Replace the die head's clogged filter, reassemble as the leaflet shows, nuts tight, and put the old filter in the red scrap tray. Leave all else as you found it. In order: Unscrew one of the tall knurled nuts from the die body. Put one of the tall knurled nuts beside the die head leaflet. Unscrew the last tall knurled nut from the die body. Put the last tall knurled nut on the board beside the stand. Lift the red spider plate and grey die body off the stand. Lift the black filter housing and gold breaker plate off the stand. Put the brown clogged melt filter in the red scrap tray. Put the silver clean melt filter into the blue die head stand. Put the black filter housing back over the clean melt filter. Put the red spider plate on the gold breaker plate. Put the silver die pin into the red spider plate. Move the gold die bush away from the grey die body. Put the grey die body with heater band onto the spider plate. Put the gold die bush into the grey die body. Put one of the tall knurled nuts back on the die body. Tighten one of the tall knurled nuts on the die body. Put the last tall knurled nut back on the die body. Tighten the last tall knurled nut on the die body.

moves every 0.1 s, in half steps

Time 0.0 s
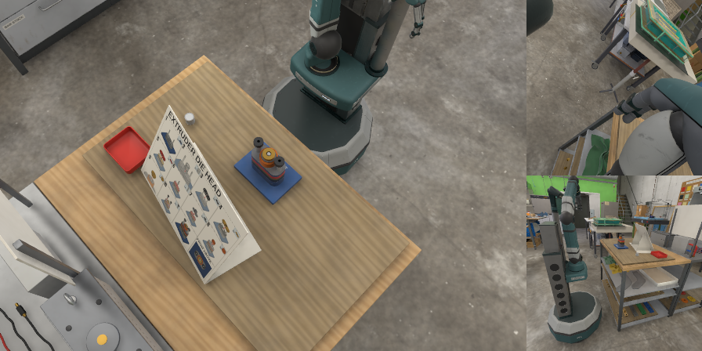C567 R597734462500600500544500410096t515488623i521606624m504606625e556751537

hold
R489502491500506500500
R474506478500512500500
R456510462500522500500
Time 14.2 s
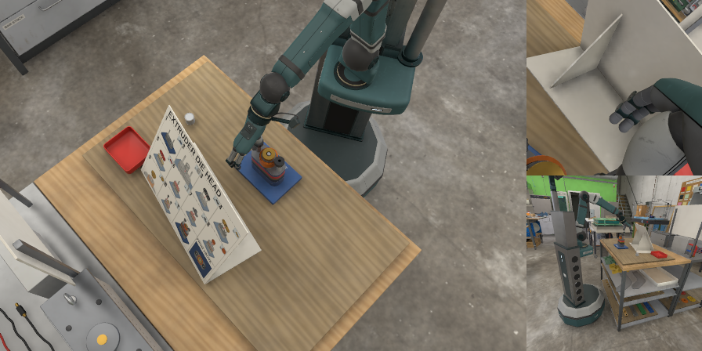C567 R493791388500600500428500430058t512516624i521589625m504589625e572709468

R520504541500506500500t508487501
R499504547500508500500t501483500
R477502536500510500500t495486499
R462500520500508500500t492491499
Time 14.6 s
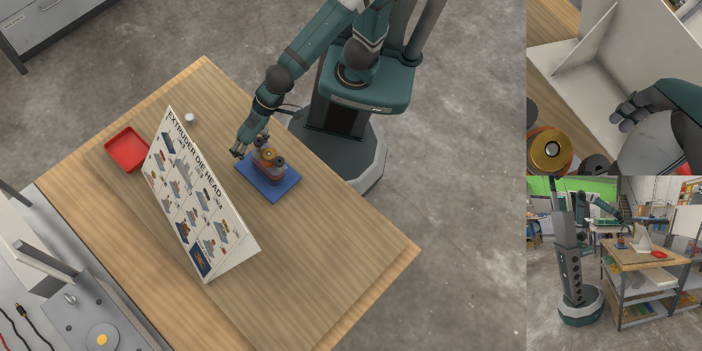C567 R494792396500600500425500434074t525500624i521589625m504589625e575708472

R459500496t491498499
R466500476t491503500
R483498462500496500500t494507500
R502500457500494500500t499508501
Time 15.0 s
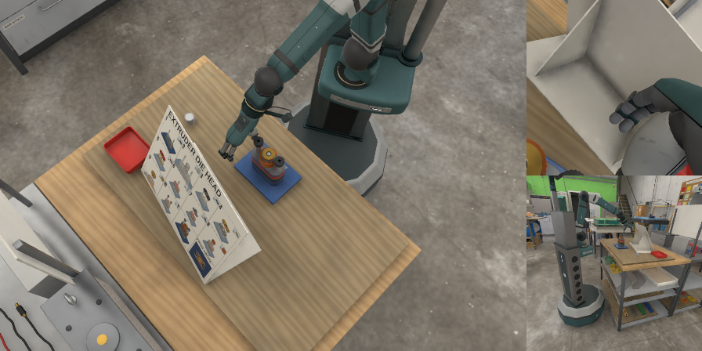C567 R487792392500600500424500435077t508498623i521589625m504589625e570709468

R523500467500492500500t505507501
R540500481499492502500t511505502
R543500505t516500502
R537504527t516493501
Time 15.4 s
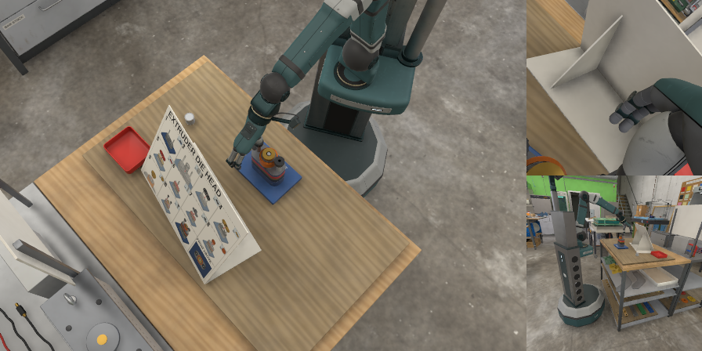C567 R493791388499600500428500430059t511516624i521589625m504589625e572709468

R519506543498506499500t510488500
R498504548500508500500t502486499
R477500536500510500500t497488499
R463498518500508500500
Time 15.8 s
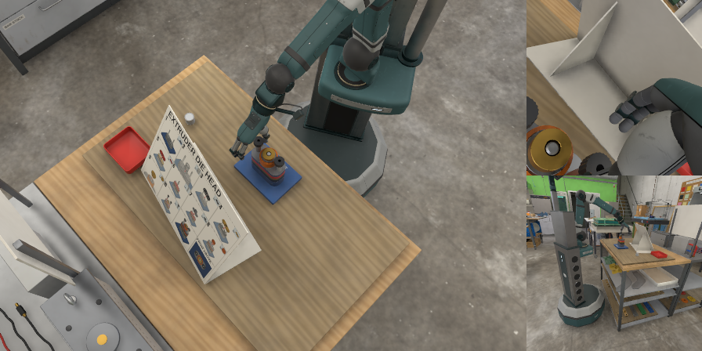C567 R494792396500600500425500434074t525501624i521589625m504589625e575708472

R459500496t493498500
R463500476t491503500
R479500460500496500500t493508501
R499500455500494500500t499510501
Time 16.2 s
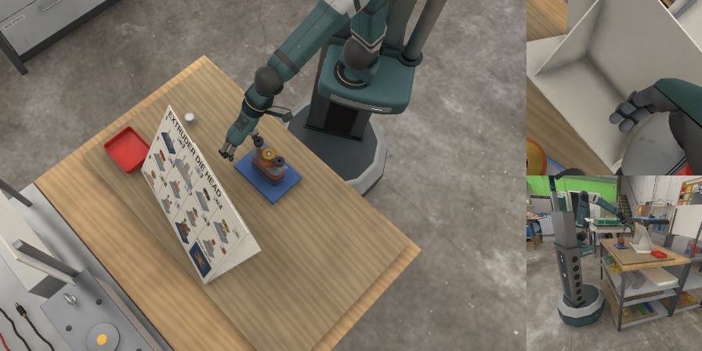C567 R487792393500600500424500435077t509497623i521589625m504589625e570709468

R523500467500492500500t505508501
R540500481499492502500t511505501
R543502505t512499501
R537502527t511493501
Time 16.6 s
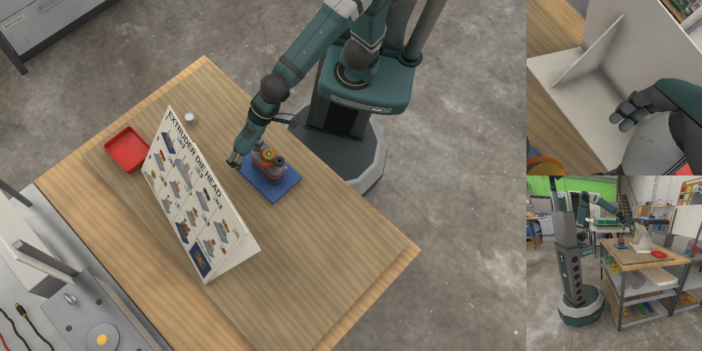C567 R494791387500600500428500430060t514514624i521589625m504589625e572709468

R517502544500506500500t506489500
R496502547500508500500t499488500
R477502533500510500500t496490499
R463500518500508500500t493495500
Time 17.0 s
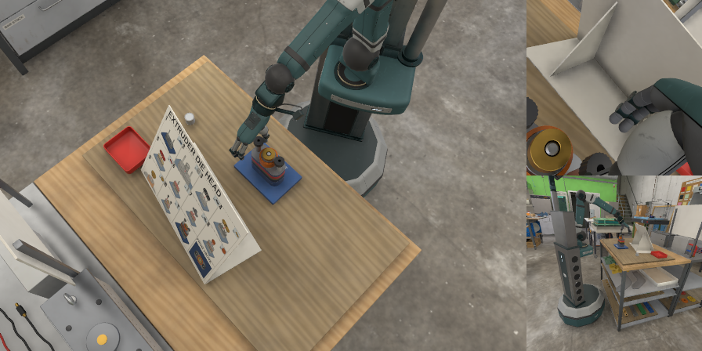C567 R494792396500600500425500434074t524500624i521589625m504589625e575708472

R459500496t491500500
R467500477t494503500
R486500464500496500500t496505500
R504500461500494500500t498505500
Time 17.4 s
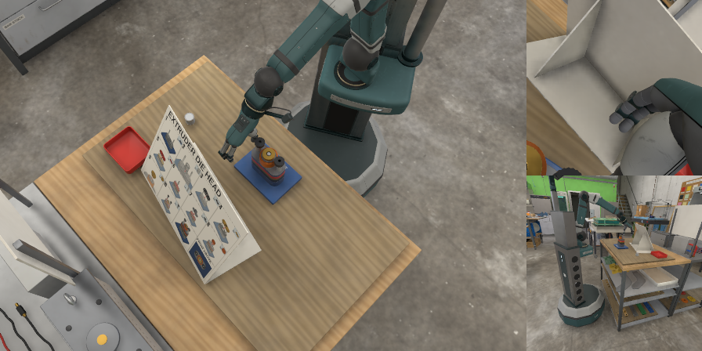C567 R488791392500600500424500435073t513501624i521589625m504589625e570709468

R523500470500492500500t500504500
R537498482499492502500t503503500
R540498506
R534500524t503498501
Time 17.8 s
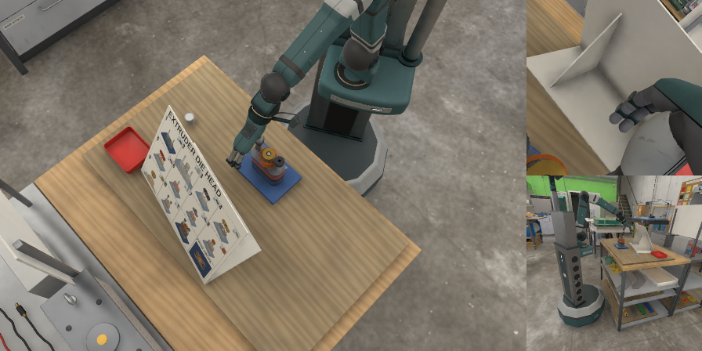C567 R494791388500600500428500431066t515509624i521589625m504589625e572709469

R517502538500504500500
R500500540501506498500t499496500
R495500524t497497500
R497500510500502500500
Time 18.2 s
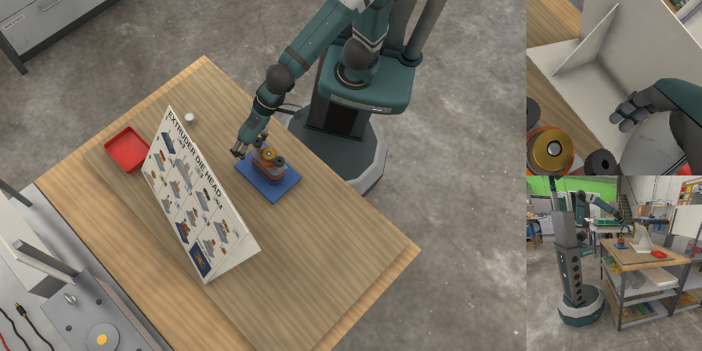C567 R495791395500600500426500433070t516504625i521589625m504589625e576708473

Rt499500500
hold
Rt500504500i500494500m500495500
R508498507t500504500
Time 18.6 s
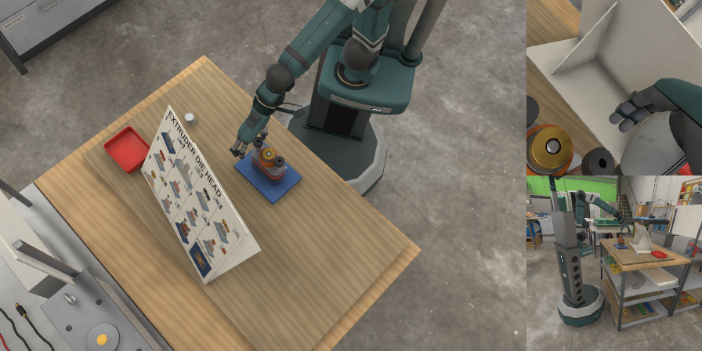C567 R495791395500600500425500433069t515504625i521588625m504588625e576708473

R517496514t500504500i500494500m500495500
R523496520t500504500i500494500m500495500
R521496518t500504500i500495500m500495500
R512498510t500504500i500495500m500495500
